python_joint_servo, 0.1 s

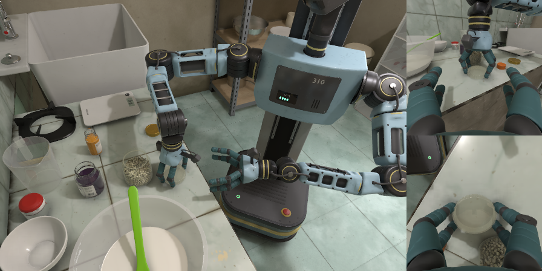R joints 73 72 -75 110 -95 91 -139, 438 -326 15, 0 0 -100, 100 -6 0, 62, tips 19 -38 131, 19 40 131, -19 39 131, -19 -38 131. L joints 52 22 -81 106 21 -12 123, 415 -196 70, 27 -95 -12, -96 -27 0, 111, tips 19 64 131, 19 -64 131, -19 -64 131, -19 64 131. Torso joints 463. Camera 931 -73 731, -68 -22 -70, -35 94 4
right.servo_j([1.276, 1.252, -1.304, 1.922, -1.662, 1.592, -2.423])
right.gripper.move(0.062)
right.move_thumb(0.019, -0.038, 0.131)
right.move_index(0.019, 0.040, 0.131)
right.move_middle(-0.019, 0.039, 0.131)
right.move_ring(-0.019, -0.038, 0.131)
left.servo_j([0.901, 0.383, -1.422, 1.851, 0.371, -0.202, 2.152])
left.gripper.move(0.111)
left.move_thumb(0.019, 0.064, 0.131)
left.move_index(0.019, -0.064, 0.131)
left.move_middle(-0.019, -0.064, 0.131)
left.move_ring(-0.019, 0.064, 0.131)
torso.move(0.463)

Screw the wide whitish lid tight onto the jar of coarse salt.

right.gripper.move(0.046)
right.move_thumb(0.019, -0.013, 0.125)
right.move_index(0.019, 0.001, 0.120)
right.move_middle(-0.019, 0.001, 0.121)
right.move_ring(-0.019, -0.001, 0.120)
